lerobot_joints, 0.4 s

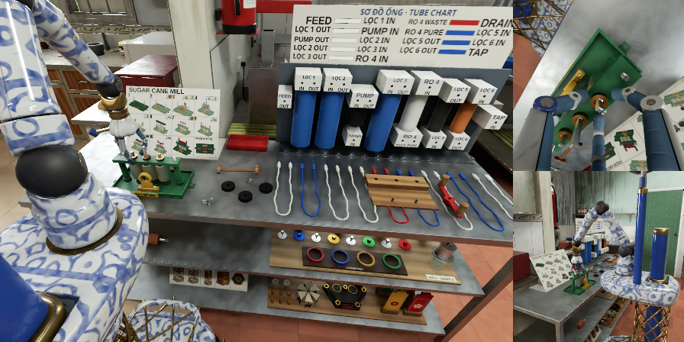R joints -34 26 -25 123 18 35 -14, 430 85 133, 0 0 -100, 98 18 0, 41, tips 0 -26 147, 26 15 146, -26 15 146. Torso joints 580. Base. Camera -315 -447 649, 80 9 -59, 11 -99 0
{"j1.pos": -34.3, "j2.pos": 25.8, "j3.pos": -24.7, "j4.pos": 122.6, "j5.pos": 18.3, "j6.pos": 35.0, "j7.pos": -13.5, "grip.pos": 29, "thumb_x.pos": 0.0, "thumb_y.pos": -26.4, "thumb_z.pos": 146.5, "index_x.pos": 26.3, "index_y.pos": 14.9, "index_z.pos": 146.4, "middle_x.pos": -25.6, "middle_y.pos": 15.0, "middle_z.pos": 146.2, "t1.pos": 580.5, "forward.pos": 0.0, "left.pos": 0.0, "turn_left.pos": 0.0}

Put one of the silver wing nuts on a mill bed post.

{"j1.pos": -36.5, "j2.pos": 20.2, "j3.pos": -27.4, "j4.pos": 121.7, "j5.pos": 13.9, "j6.pos": 40.9, "j7.pos": -10.3, "grip.pos": 27, "thumb_x.pos": 0.0, "thumb_y.pos": -27.4, "thumb_z.pos": 146.6, "index_x.pos": 23.3, "index_y.pos": 13.9, "index_z.pos": 146.3, "middle_x.pos": -22.9, "middle_y.pos": 13.9, "middle_z.pos": 146.8, "t1.pos": 580.5, "forward.pos": 0.0, "left.pos": 0.1, "turn_left.pos": 0.0}
